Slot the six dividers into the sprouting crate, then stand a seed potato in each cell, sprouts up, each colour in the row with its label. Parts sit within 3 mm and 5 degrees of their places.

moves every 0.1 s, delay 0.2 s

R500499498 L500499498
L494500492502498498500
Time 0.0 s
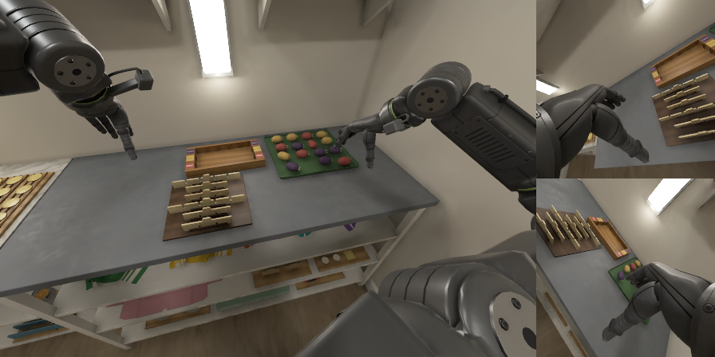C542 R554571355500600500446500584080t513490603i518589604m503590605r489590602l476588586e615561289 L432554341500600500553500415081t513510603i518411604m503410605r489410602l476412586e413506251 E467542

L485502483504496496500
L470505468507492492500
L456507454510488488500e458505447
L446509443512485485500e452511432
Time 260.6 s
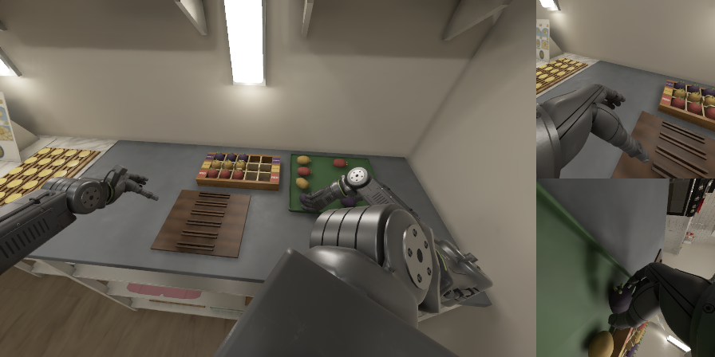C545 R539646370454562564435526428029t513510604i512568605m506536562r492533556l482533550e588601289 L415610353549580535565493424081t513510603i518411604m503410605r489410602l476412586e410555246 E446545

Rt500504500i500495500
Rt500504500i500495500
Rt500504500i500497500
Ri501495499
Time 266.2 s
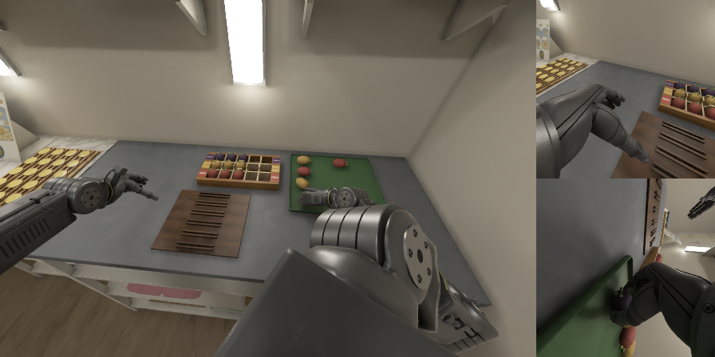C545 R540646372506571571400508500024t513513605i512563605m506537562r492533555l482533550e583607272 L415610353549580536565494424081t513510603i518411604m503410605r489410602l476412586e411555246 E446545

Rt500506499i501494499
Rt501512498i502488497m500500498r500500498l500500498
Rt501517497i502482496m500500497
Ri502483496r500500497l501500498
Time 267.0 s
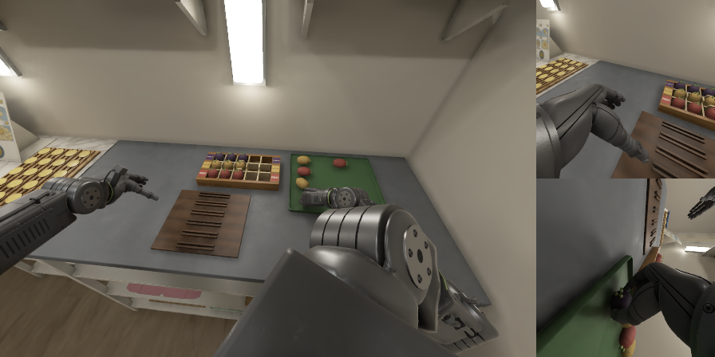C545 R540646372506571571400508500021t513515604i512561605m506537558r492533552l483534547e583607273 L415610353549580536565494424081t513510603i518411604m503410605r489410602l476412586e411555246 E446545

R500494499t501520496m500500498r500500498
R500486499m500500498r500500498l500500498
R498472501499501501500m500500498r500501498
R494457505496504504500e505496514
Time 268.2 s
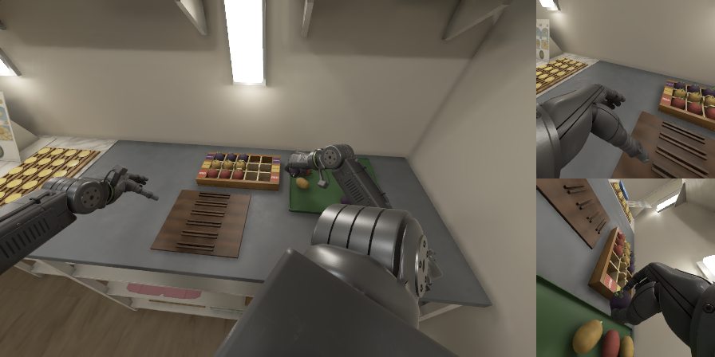C545 R522625390493594533411479541021t513516605i513560605m506538552r492535547l482535543e575609303 L415610353549580535565493424081t513510603i518411604m503410605r489410602l476412586e411555246 E446545

R462488543472526527500
R462490543472527527500
R462492543471527527500
R462493543471527527500
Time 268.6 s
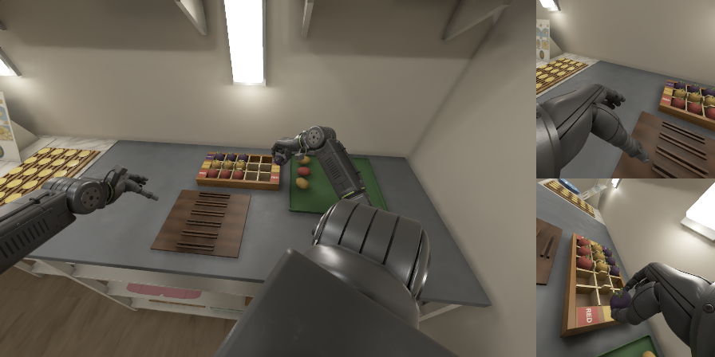C545 R507621407465594503441475577021t513516605i513560605m506538552r492535547l482535543e562608319 L415610353549580536565494424081t513510603i518411604m503410605r489410602l476412586e411554246 E446545

R462497542472526526500t502520495i502481495r499501499l500501500
R463501540473526526500
R468510533477522522500
R478521522485515515500
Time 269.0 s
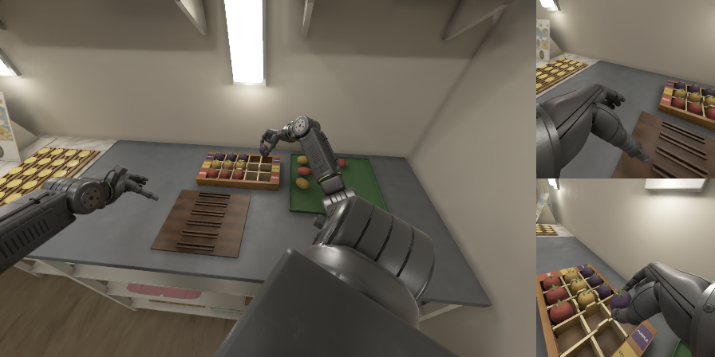C545 R494620421437576488472492596021t513516605i513560605m506538552r491536547l482535543e547604331 L415610352549580536565494424081t513510603i518411604m503410605r489410602l476412586e411554245 E446545

R487523511492509508500
R494517502
hold
Rt502516496i502483496
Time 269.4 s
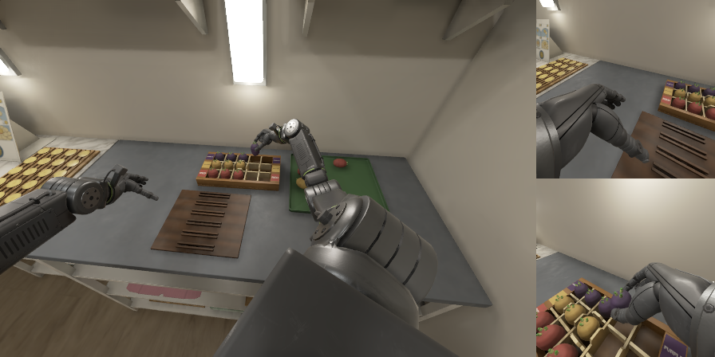C545 R489626425428568487483500599021t513516605i512561605m506538552r491536547l481535543e539603334 L415609352549580535565493424081t513510603i518411604m503410605r489410602l476412586e411554245 E446545

Rt501510498i501489498
Rt501508498i501491498
hold
hold
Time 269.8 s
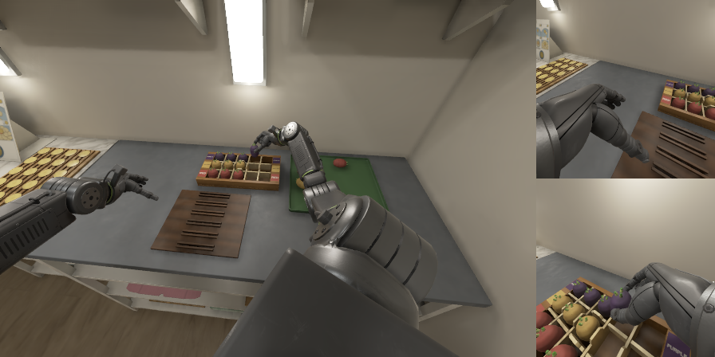C545 R489626425428568488483500599022t513515604i512561605m506538552r491536547l481535543e539604334 L415609352549580535565494424081t513510603i518411604m503410605r489410602l476412586e411554245 E446545

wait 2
Rt500511499
R500504499501500501500i501490498
R500513500502500502500t501512498
R500522500503500502500t501512498
R500528500i502489498
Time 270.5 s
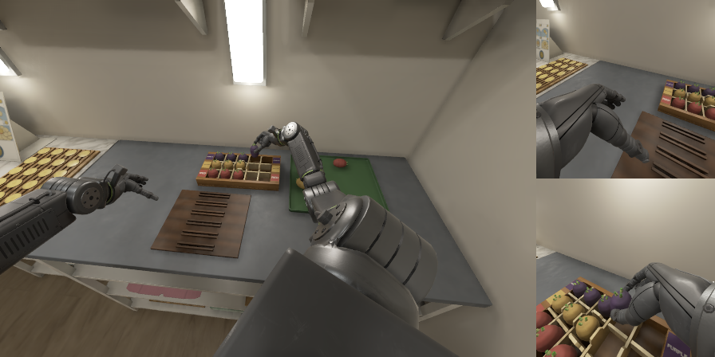C545 R489628426427568488483499599022t513515605i512560605m506538552r491536547l481535543e538604334 L415609352549580535565494424081t513510603i518411604m503410605r489410602l476412586e411554245 E446545

R500527499t500514497i502487497
R501521498t501516497i503485497
R501513498t501518496i503483496
Rt501520496i503481495
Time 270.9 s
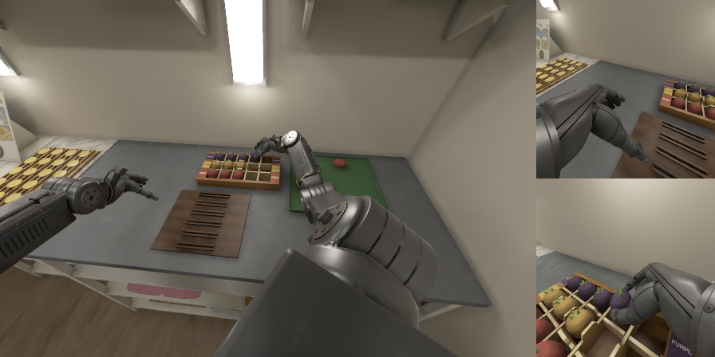C545 R489637426427567490483497598021t513515604i512561605m506538552r491536547l481535543e536604334 L415610352549580535565493424081t513510603i518411604m503410605r489410602l476412586e411554245 E446545

R500501498t501517497i501484496
Rt500510498i500490498
Rt500509498i500492498
hold
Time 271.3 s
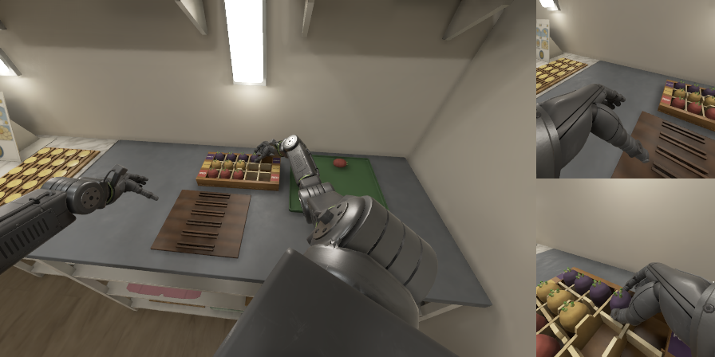C545 R489639426427567490483497599021t513515605i513560605m506538552r491536547l481535543e535604334 L415609352549580535565494424081t513510603i518411604m503410605r489410602l476412586e411554245 E446545

Rt501507499i501494499
Rt500502500i500497500
Rt500499500i500500501
Rt500499500i500501500
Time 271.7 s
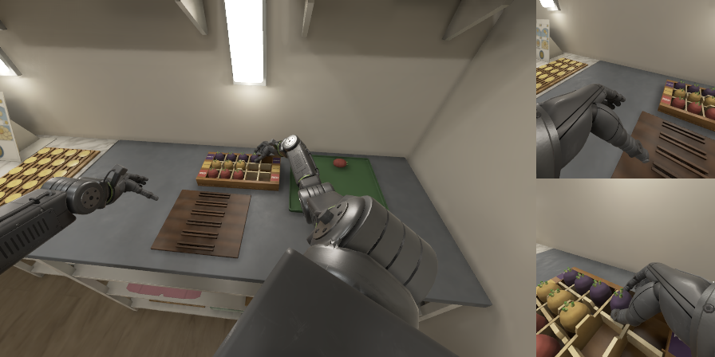C545 R489639426427567490483497599022t513515604i512561605m506538552r491536547l481535543e535605334 L415609352549580535565493424081t513510603i518411604m503410605r489410602l476412586e411554246 E446545

Rt500498500i500501500
Rt500498500i500502499
Rt500495500i500507500m500499502r500499501l500499501
Rt500493500i500509500m500499505l500500502
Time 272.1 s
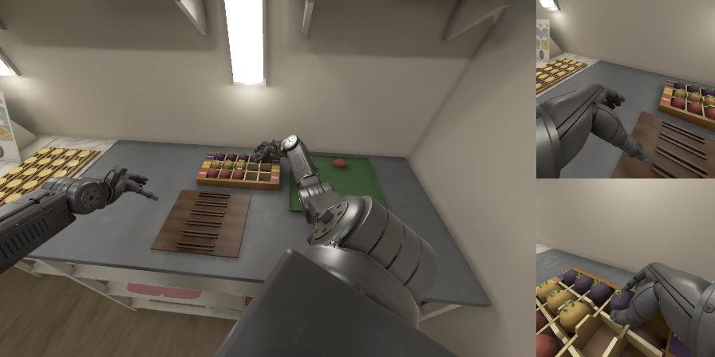C545 R489639426427567490483497599026t513512604i512563606m506538552r491536547l481535543e535605334 L415609352549580535565493424081t513510603i518411604m503410605r489410602l476412586e411554246 E446545

Rt500495500r500500504l500499503
Rt500498500m500500505r500499503l501498505
R500496498m500500505r500499506
R500487498l500500502
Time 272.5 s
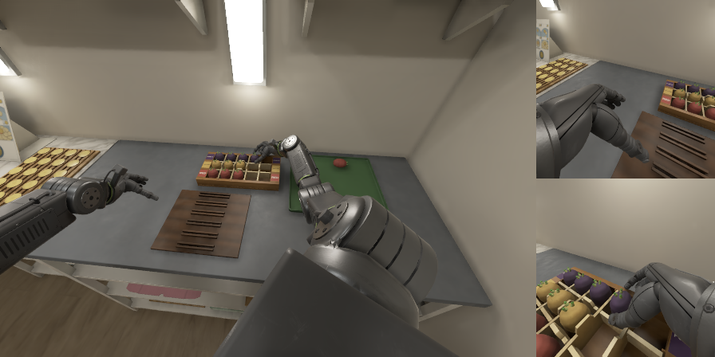C545 R489639426427567490483497599035t513507604i512571606m506537557r491535549l481535545e535605334 L415609352549580535565493424081t513510603i518411604m503410605r489410602l476412586e411554245 E446545

R503475496500502500500m500500503r500500504l500500501
R515465488498508498500l500500501
R529462477496515495500e531520473
R544469465494524492500e536526460
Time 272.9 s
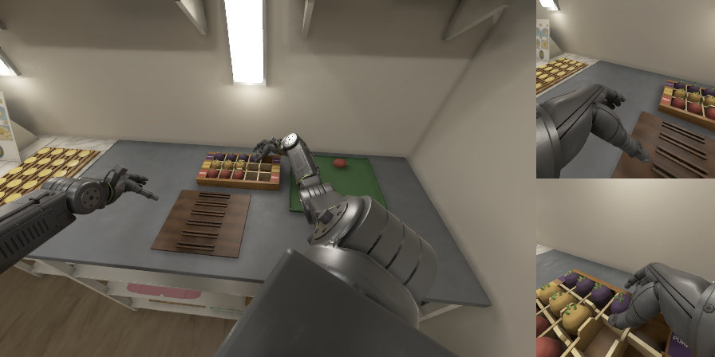C545 R490634426427567491485497599035t513507604i512572606m506537562r491534555l481533549e539606332 L415610352549580535565493424081t513510603i518411604m503410605r489410602l476412586e411554245 E446545

R555479457493530490500l501500501e534528452
R562488453493535489500
R565494452493536489500
R566498452492537488500e534510456
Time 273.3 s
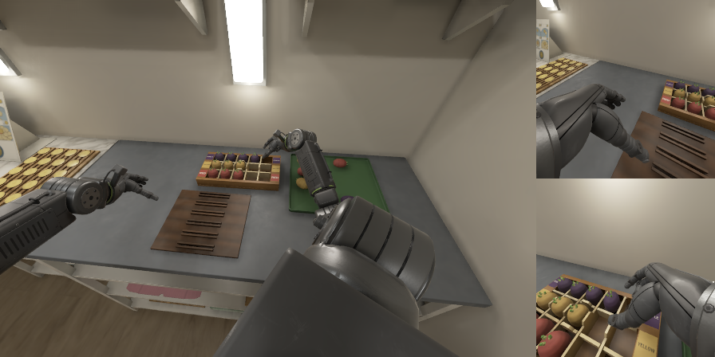C545 R507625413435575508518504598035t513507604i512572606m506537562r491534556l482533550e550615317 L415609352549580535565493424081t513510603i518411604m503410605r489410602l476412586e410554246 E446545

R565502452491536488500e548496462
R562507454492535488500e555486468
R556513459493532490500e564470477
R538521471495523492500e553468487
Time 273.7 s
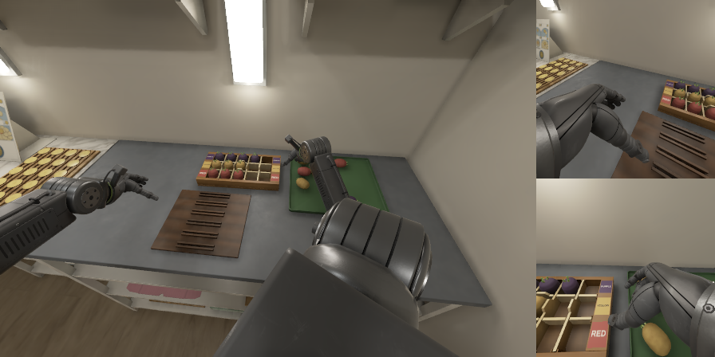C545 R527625400450583524553508584035t513507604i512572606m506537562r491534556l482533550e564617302 L415610353549579535565493424081t513510603i518411604m503410605r489410602l476412586e411555246 E446545

R521526483496513495500e533477494
R508522493e513490498
hold
hold
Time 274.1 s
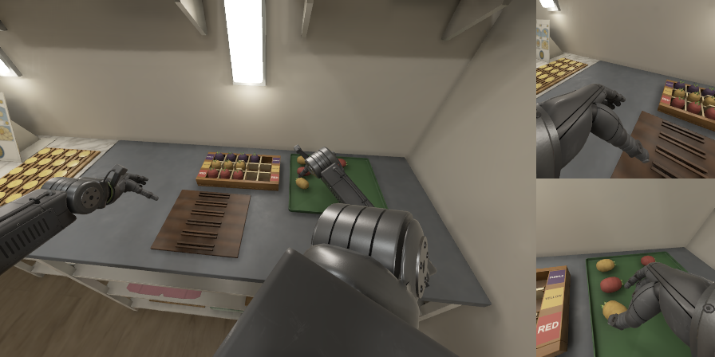C545 R539633391464588530573507568035t513507604i512572606m506537562r491534556l482533550e577609298 L415609353549580536565494424081t513510603i518411604m503410605r489410602l476412586e410555246 E446545

R501500498
hold
hold
hold
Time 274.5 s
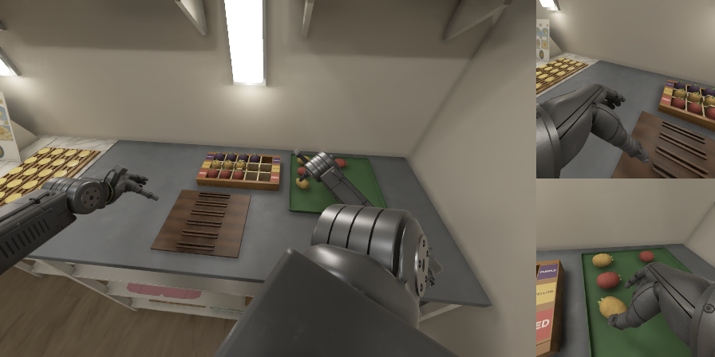C545 R539634391465589530574507567035t513507604i512572606m506537562r491534556l482533550e577609298 L415610353549580535565493424081t513510603i518411604m503410605r489410602l476412586e411555246 E446545

R497511500500504500500
R495523502500507500500
R494530503500507500500
R495528503
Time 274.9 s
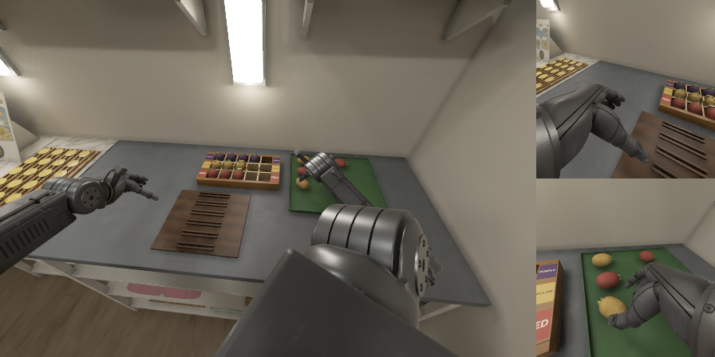C545 R539638391466589530576507565035t513507604i512572606m506537562r491534556l482533550e575611298 L415609353549580536565494424081t513510603i518411604m503410605r489410602l476412586e410555246 E446545

R497519501
hold
hold
hold
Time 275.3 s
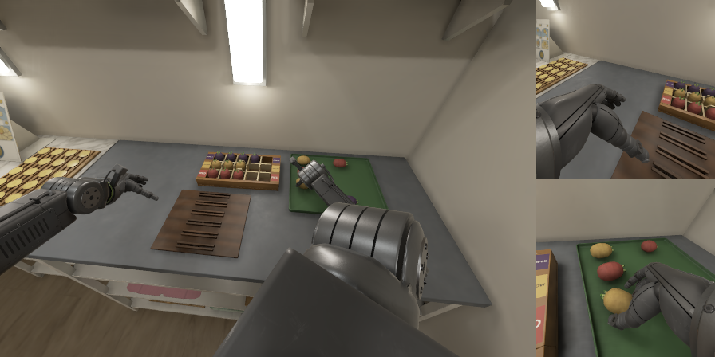C545 R538645392467589532578507562035t513507604i512572606m506537562r491534556l482533550e572613298 L415610353549580535565493424081t513510603i518411604m503410605r489410602l476412586e411555246 E446545

R500499499
hold
Rt500505500i501496500
hold
Rt500505500i500496500
Rt500504500i500495500
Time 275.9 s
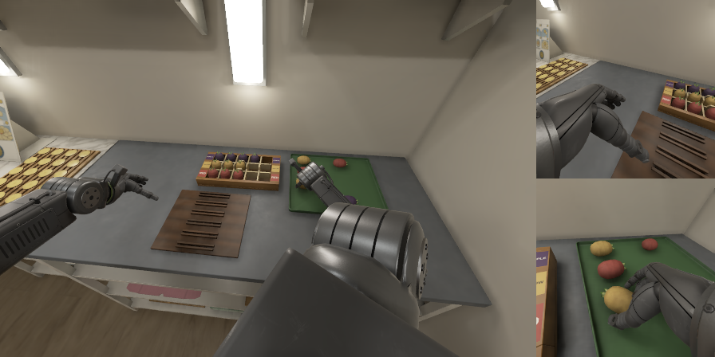C545 R537646392467589532578507562032t513509605i513570606m506537562r491534556l482533550e572613298 L415610353549580536565494424081t513510603i518411604m503410605r489410602l476412586e411555246 E446545

Rt500504500i500495500
Rt500504500i500495500
Rt500499500i500499500
Rt500507499i501492499m500500499r500500499l500500499
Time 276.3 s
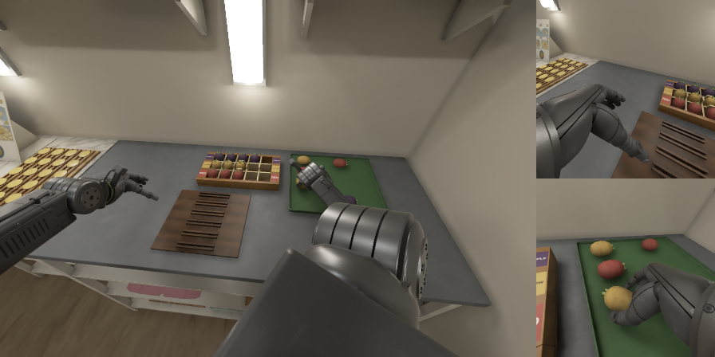C545 R537646392467589532578507562025t513513605i513565606m506537562r491534556l482533550e572613298 L415610353549580535565494424081t513510603i518411604m503410605r489410602l476412586e411555246 E446545

Rt500515498i501485497m500500497r500500497l500500498
Rt501520496i502481495
R500494499m500500497l501500498
R500485499t502521495i503480495m500500497r500500498l501500498e504495505
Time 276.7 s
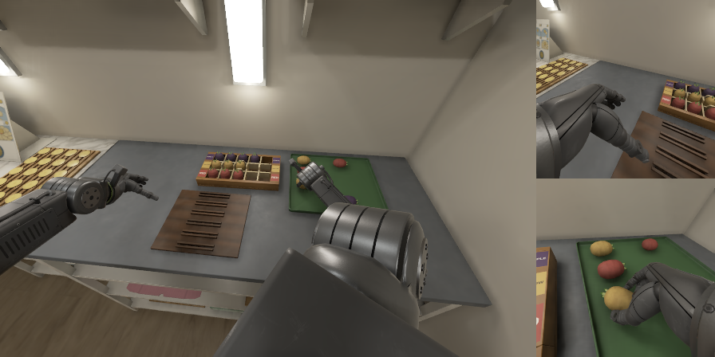C545 R537646392467589532578507562023t513514605i513562605m506537560r491534553l482533548e572613298 L415610353549580535565494424081t513510603i518411604m503410605r489410602l476412586e411555246 E446545

R501477497500495500500i502481495r500500498e511490504
R502473494500485500500t502521495m500500497r500500498l500500498e521483499
R503475491501473500500e530477493
R504483488501464500500m500500498r500500498l500500498e536470489
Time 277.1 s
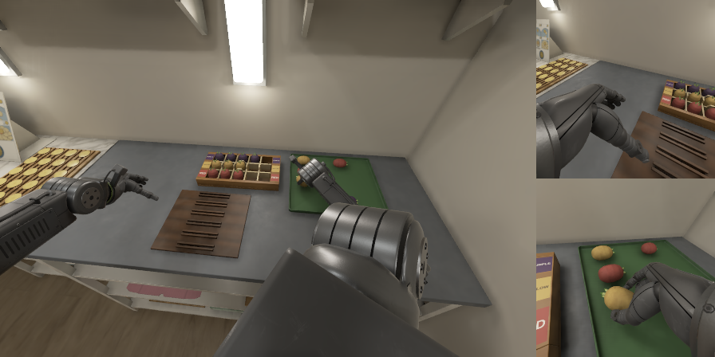C545 R538640392465589530574507566022t513515604i513562605m506537557r492534551l482533546e575611298 L415610353549580535565493424081t513510603i518411604m503410605r489410602l476412586e411555246 E446545

R505491486500458500500m500500498r500500498
R505495485500454500500
R504497485500452501500e529462499
R504498486501451501500m500501499r500501498l500501499e516478501
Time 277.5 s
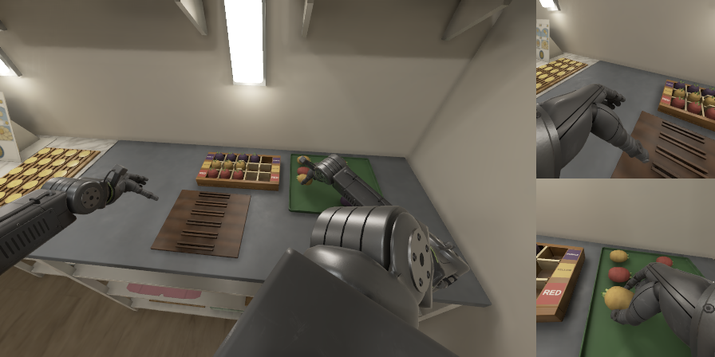C545 R538636387456589511537507593022t513515604i512562605m506537554r492534549l482533544e587599295 L415610353549580536565494424081t513510603i518411604m503410605r489410602l476412586e410555246 E446545

R504498486501451501500e507487507
R504499486501451501500e502490513
R503500486501452501500
R502502486501454501500
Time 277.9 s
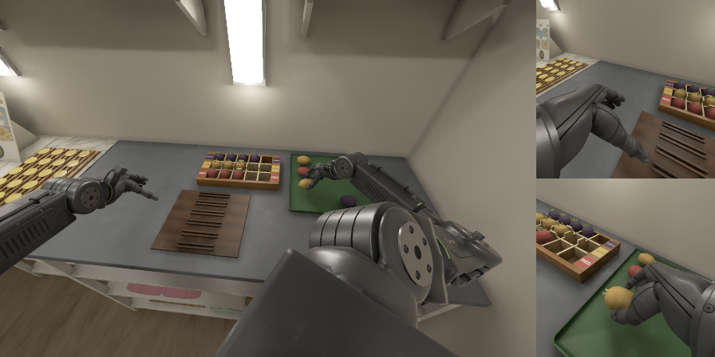C545 R539636382457589485481508598023t513515604i512562605m506538553r492535548l482534543e592593296 L415609353549580536565493424081t513510603i518411604m503410605r489410602l476412586e410555246 E446545

R501506487500458501500
R501512488500463501500
R501518491500472501500e492497523
R501521494500483500500
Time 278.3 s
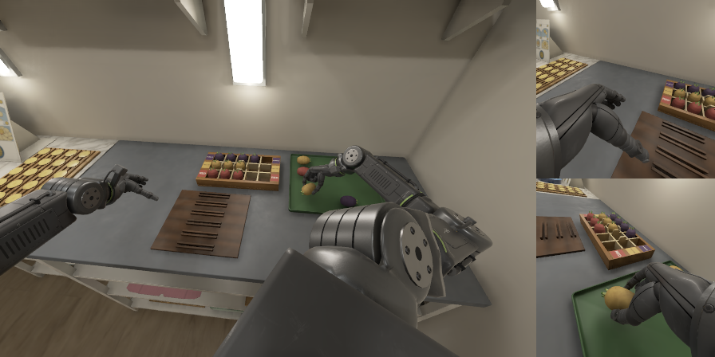C545 R540639377469589466436507577023t513515604i512562605m506538553r492535547l482534543e590591304 L415610353549580536565494424081t513510603i518411604m503410605r489410602l476412586e410555246 E446545

R501518497
R501510498500498500500
hold
R500500498
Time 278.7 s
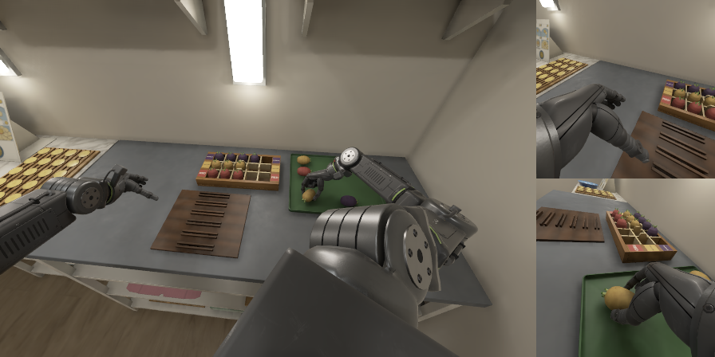C545 R540645376474589462426507566023t513515604i512562605m506538553r492535547l482534543e588591307 L415609352549580535565494424081t513510603i518411604m503410605r489410602l476412586e410555246 E446545

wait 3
Rt501516497i502485497r500501500l500501500
Rt500505499i500495499l500501500
Rt500499500i500501500r500499500l500499500
Rt500499500i500501500r500499500l500499500
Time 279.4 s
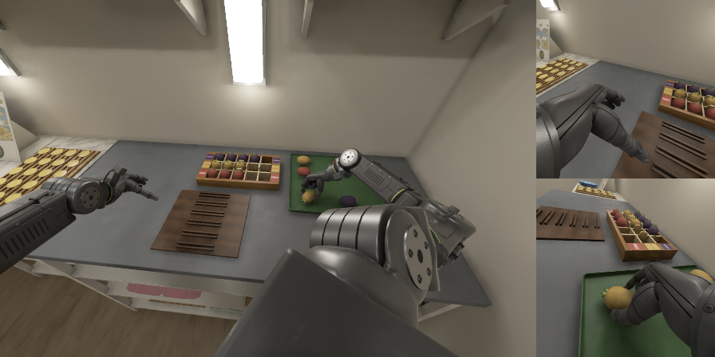C545 R540645376474589462426507567024t513514604i512563605m506538553r492535547l482535543e588591307 L415609353549580535565493424081t513510603i518411604m503410605r489410602l476412586e410555246 E446545

Rt500498500i500501500
Rt500498500i500502500
Rt500495500i500505500m500500501r500500501l500500501
Rt500494500i500507500m500499504r500499502
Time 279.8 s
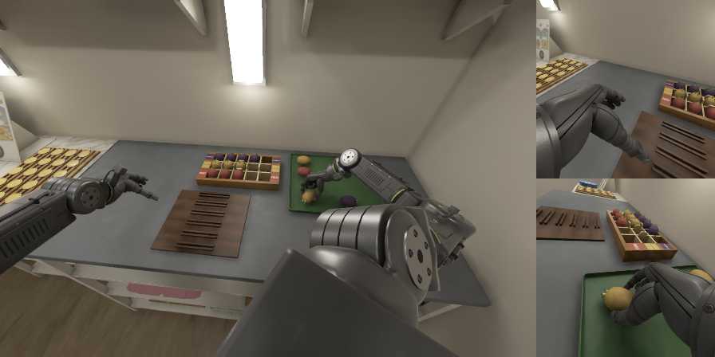C545 R540645376474589462426507567027t512512604i512565605m506538553r492534548l481534543e588591307 L415609353549580535565494424081t513510603i518411604m503410605r489410602l476412586e410555246 E446545

Rm500498506r500499505l501499504
Rm500499506l501499503
Rm500500505
Rr500500502l500500501
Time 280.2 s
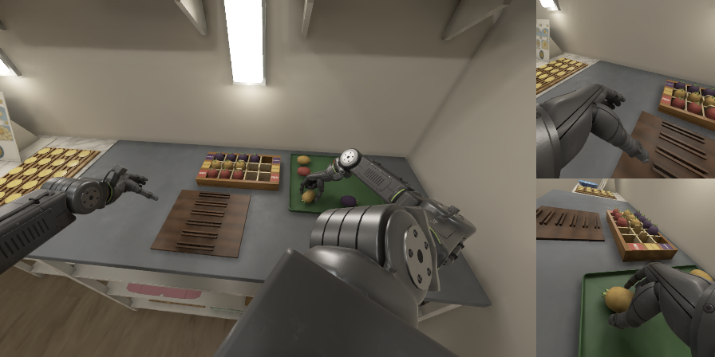C545 R540645376474589462426507567035t512506605i512572605m506536559r492533552l482533546e588591307 L415609353549580535565494424081t513510603i518411604m503410605r489410602l476412586e410555246 E446545

R500499498502500498500r500500502l500500501
R499499496509498490500l500500501
R496499494519495480500l500500501e510493488
R494499492527493471500r500500501l500500501e509498481
